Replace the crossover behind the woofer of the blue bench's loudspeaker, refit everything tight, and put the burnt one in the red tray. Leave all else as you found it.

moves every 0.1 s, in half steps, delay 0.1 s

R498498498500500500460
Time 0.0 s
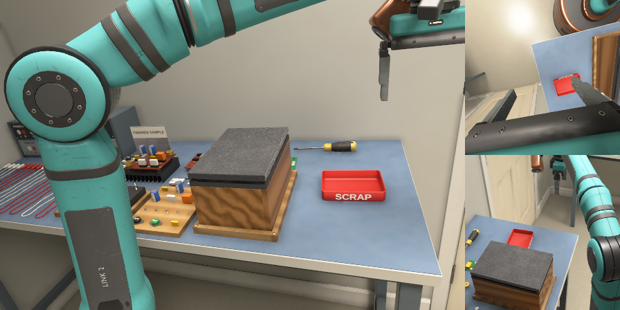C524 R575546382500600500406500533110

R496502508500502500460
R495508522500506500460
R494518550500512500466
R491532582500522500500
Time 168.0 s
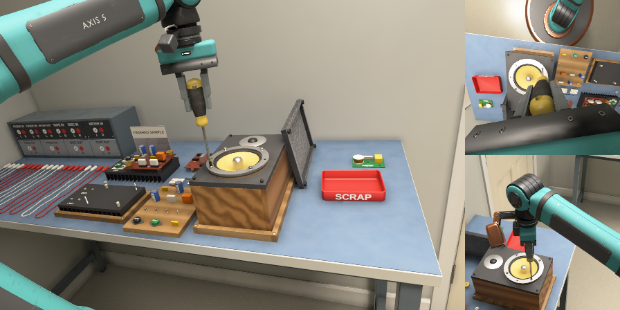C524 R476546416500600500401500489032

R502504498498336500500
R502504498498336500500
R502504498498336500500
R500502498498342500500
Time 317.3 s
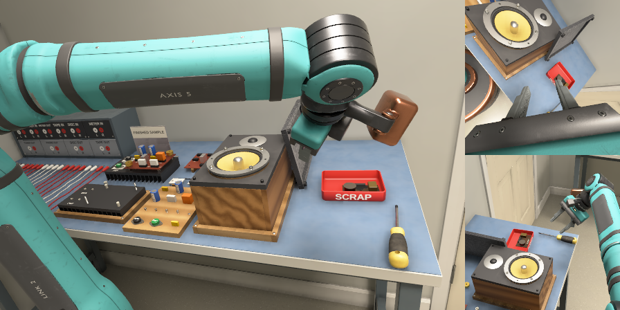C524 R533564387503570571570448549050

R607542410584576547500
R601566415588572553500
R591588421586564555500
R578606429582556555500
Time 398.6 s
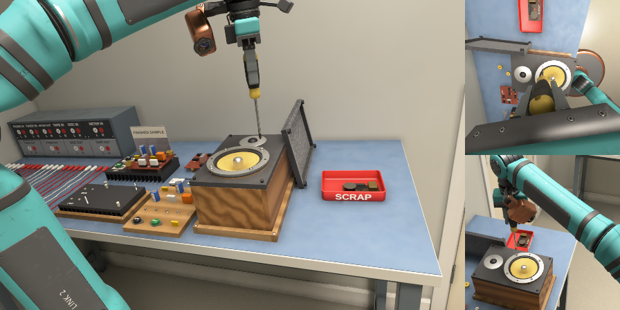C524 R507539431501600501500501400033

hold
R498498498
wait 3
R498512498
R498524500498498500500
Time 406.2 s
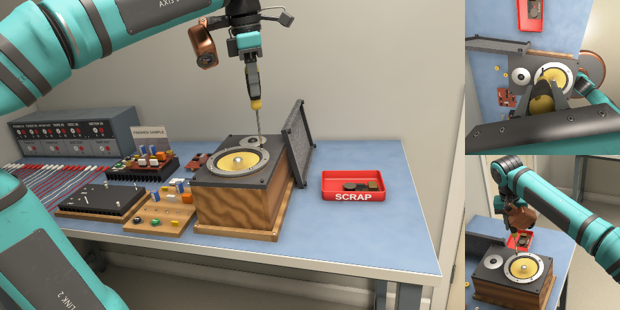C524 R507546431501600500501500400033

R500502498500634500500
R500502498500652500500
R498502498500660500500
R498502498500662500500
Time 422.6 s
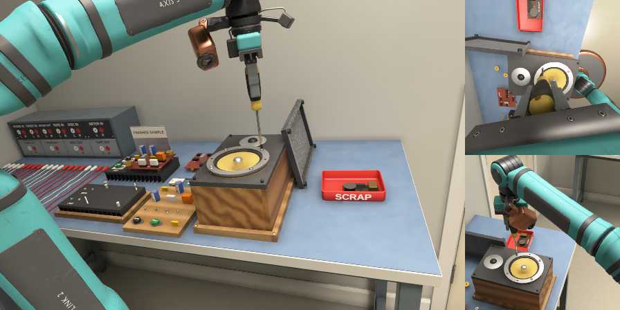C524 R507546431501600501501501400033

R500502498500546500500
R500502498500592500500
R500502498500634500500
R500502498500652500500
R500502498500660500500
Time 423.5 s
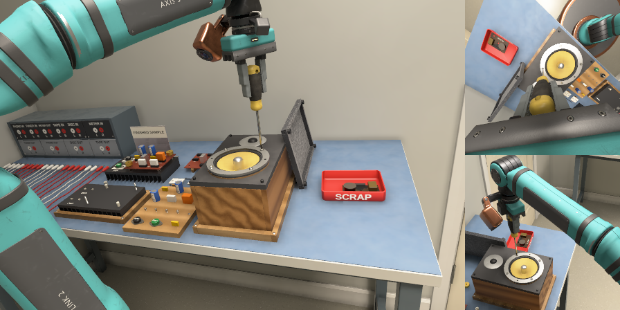C524 R507546431500600500410500457033

R498502498500664500500
R498502498500664500500
R498502498500664500500
R498502498500664500500
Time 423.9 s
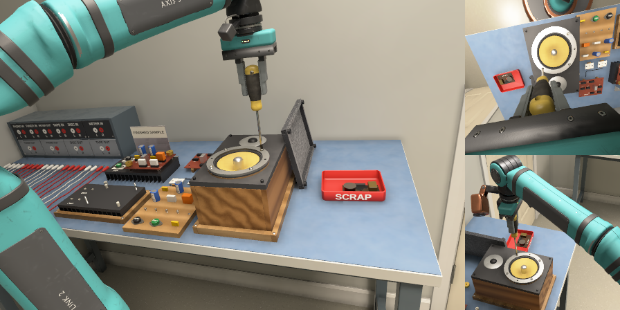C524 R507546431500600499407500537033

R498502498498664500500
R498502498498664500500
R498502498498664500500
R498502498500664500500
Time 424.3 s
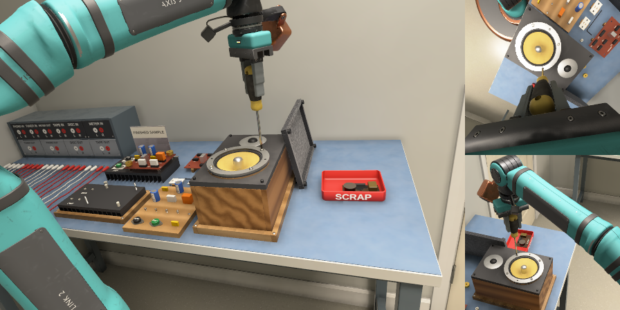C524 R507546431499600500465500594033

R498502498500664500500
R498502498498664500500
R498502498498664500500
R498502500498664500500
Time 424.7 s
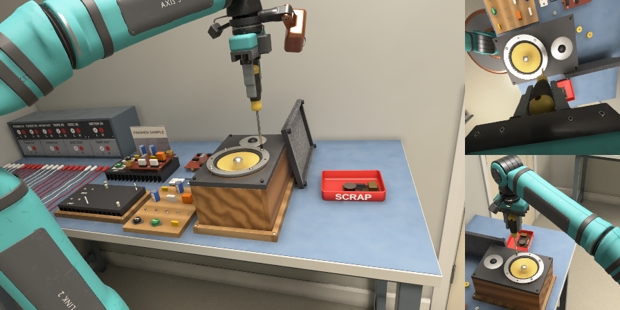C524 R507546431499600500554500584033

R498502498498664500500
R498502498500658500500
R500496498500622502500
R500490498500572502500
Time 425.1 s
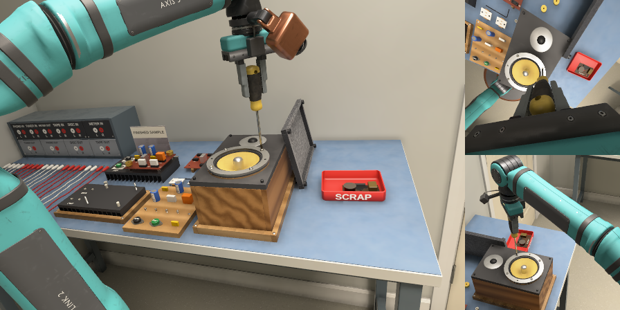C524 R507546431500600501598500518033

R500488498500496502500
R498488498500428500500
R498492498500378500500
R498496498500352500500
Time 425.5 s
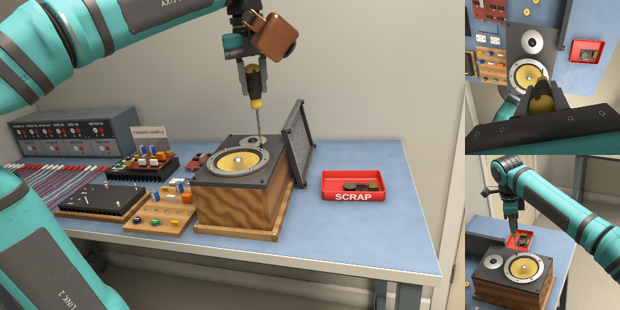C524 R507545431499600501599501517033

R498498498500344500500
R498498498502340500500
R498498498502340498500
R498496498502340500500
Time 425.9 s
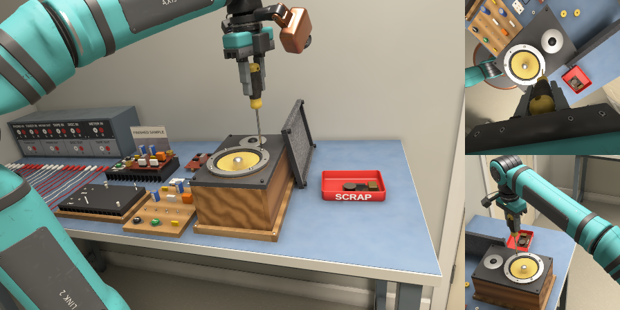C524 R507545431499600499557501582033

R498496498500340500500
R498496498500340500500
R500498498500338500500
R500498498502338500500
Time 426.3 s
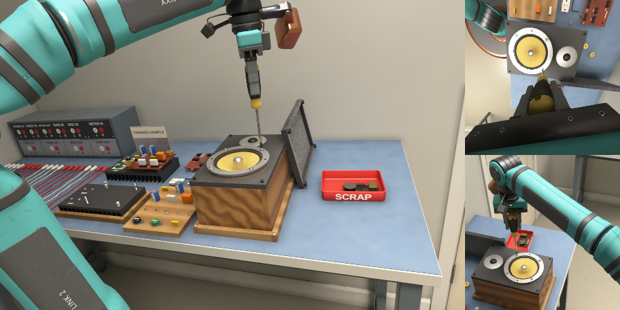C524 R507545431500600499489501599033

R500498498502338502500
R498498498500338502500
R498498498500340502500
R498498498500338500500
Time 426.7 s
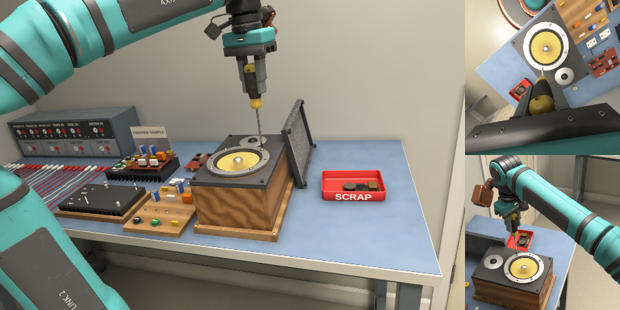C524 R507545431500600499419501559033

R498498498500338500500
R500496498500338500500
R500496498500338500500
R500496498500340502500
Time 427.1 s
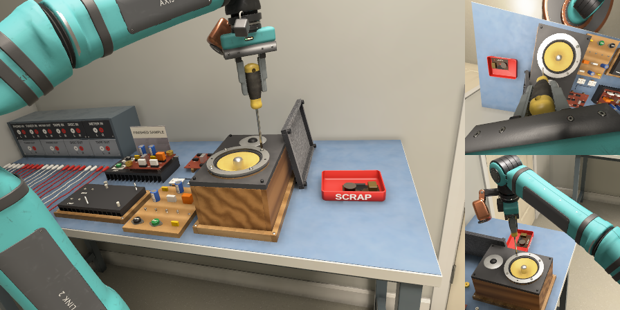C524 R507545431501600500405501470033

R498498498500340502500
R498498498500340500500
R498498498500342500500
R498504498500376500500
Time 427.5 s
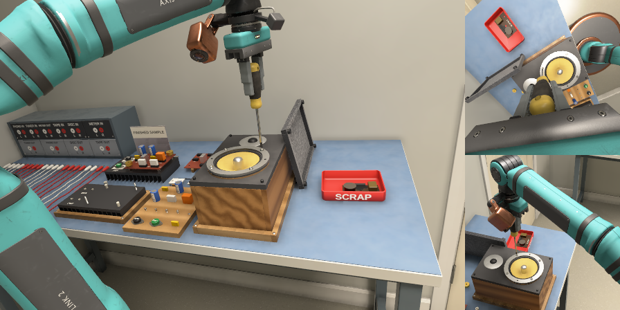C524 R507545431500600500448501415033

R498510498500420500500
hold
R498506498
hold
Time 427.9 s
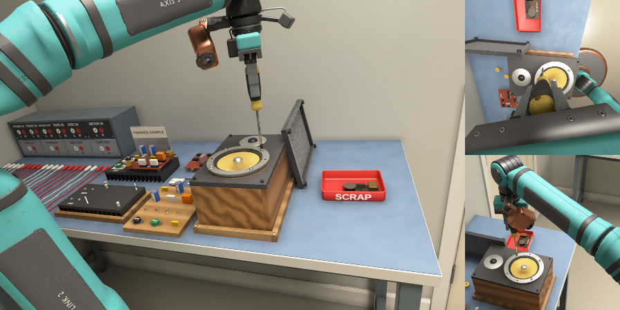C524 R507546431500600501500501400033

hold
hold
R500502498500544500500
R500502498500590500500
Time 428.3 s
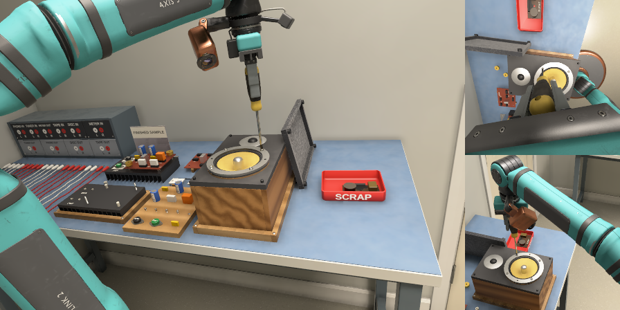C524 R507546431501600501499501400033

R500502498500630500500
R500502498500648500500
R500502498500654500500
R500502498500656500500
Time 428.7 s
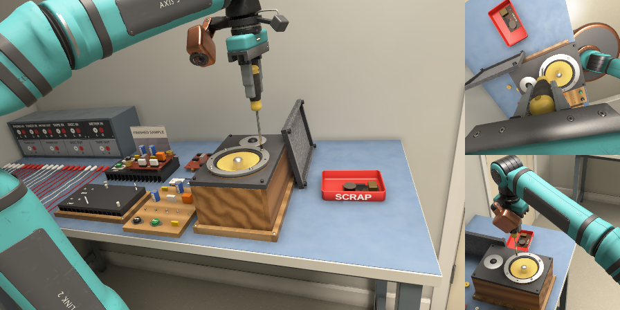C524 R507546431501600500436500423033

R498502498500656500500
R498502498500658500500
R498502498500658500500
R498502498500658500500
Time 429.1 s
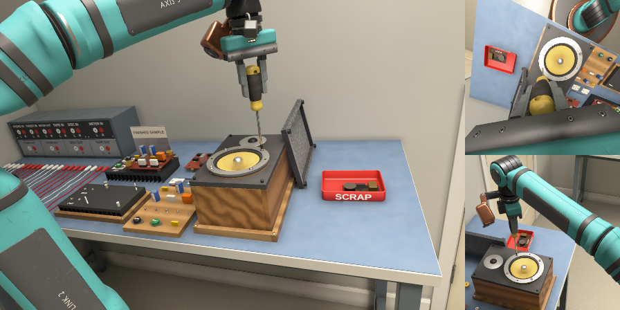C524 R507546431500600500400500491033

R498502498500658500500
R498502498500658500500
R498502498498658500500
R498502498498650500500
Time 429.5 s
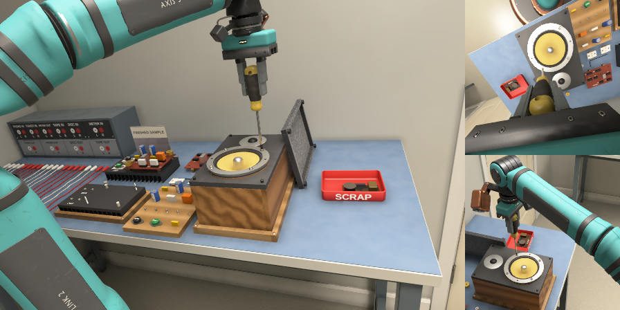C524 R507546431500600500424500565033

R498502498498614500500
R498502498500572500500
hold
hold
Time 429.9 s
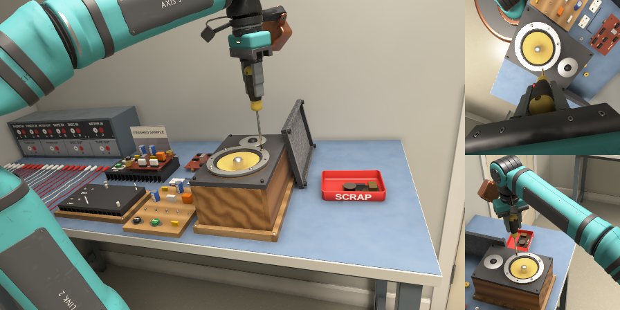C524 R507546431500600500461500592033

hold
hold
hold
R498502498500542500500
R498502498500580500500
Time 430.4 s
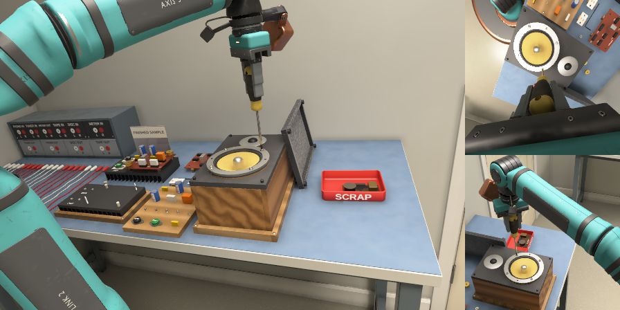C524 R507546431500600500463500593033

R498502498500612500500
R498502498500622500500
R498502498500598500500
hold
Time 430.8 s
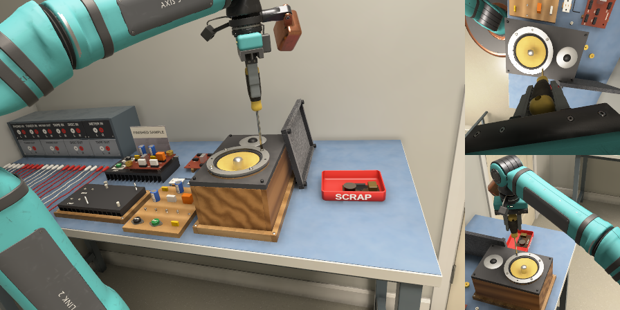C524 R507546431500600500504500600033

hold
hold
R500502498
hold
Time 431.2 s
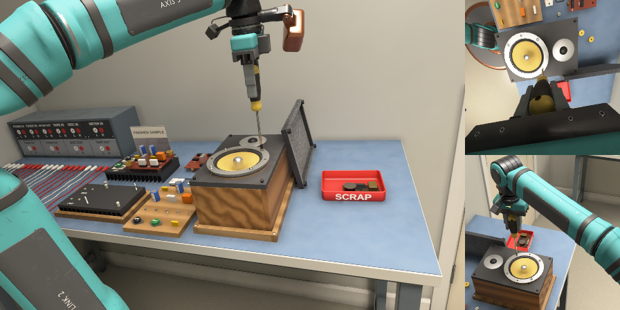C524 R507546431500600500528500596033

R500502498500506502500
R500502498500498502500
R498500498500490500500
R498486498500488500500
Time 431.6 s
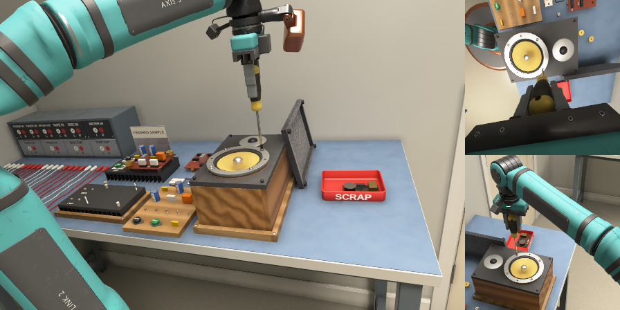C524 R507546431500600500528500596033

R498470498500488500500
R494454496500488500500
R488448492500480500500
R478456487500452500500
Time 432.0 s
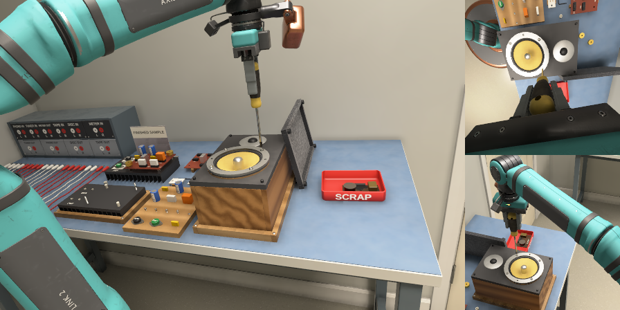C524 R507544431499600500522500598033

R465470481500418500500
R457482477500384500500
R451490476502362500500
R451494474502348502500
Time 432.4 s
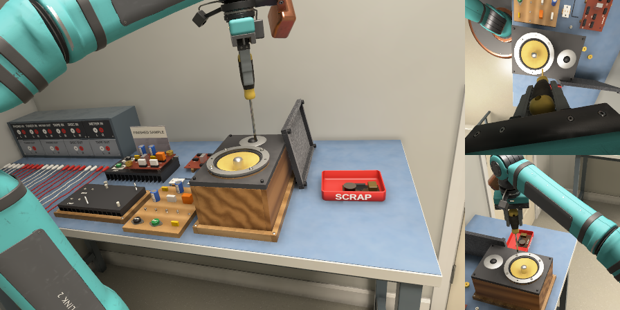C524 R503538429500600499490501599033

R455496475502342502500
R457496475502340502500
R459496477502340500500
R459496477502340500500
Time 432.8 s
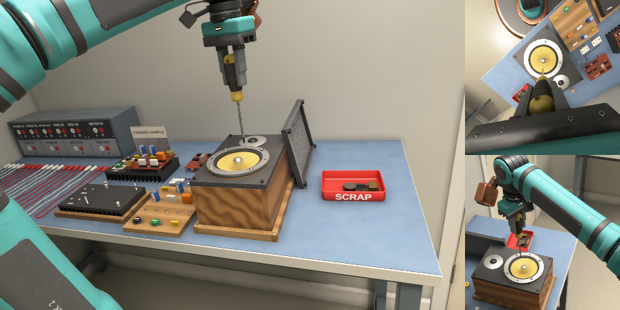C524 R496538425500600500422500563033

R459496477502338500500
R459496479500338500500
R459496479500338500500
R459496477500340500500
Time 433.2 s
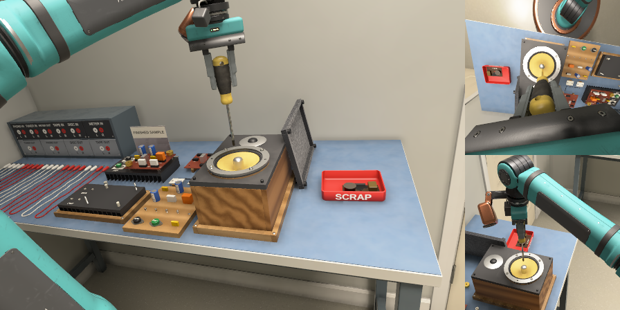C524 R490538422500600500403500475033

R457496475500340500500
R455496475500340500500
R451496474500342498500
R453496474500360498500
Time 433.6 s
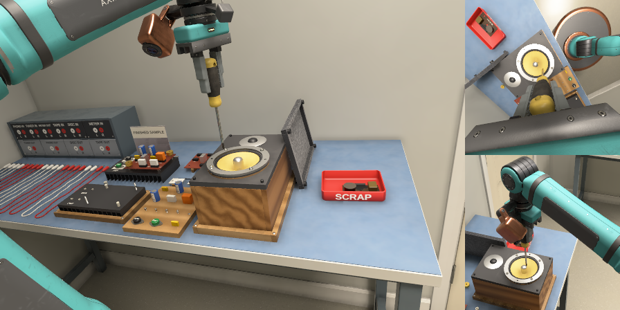C524 R484537420500600501444501417033

R459498475500386500500
R469504481498424500500
R480512489498456500500
hold
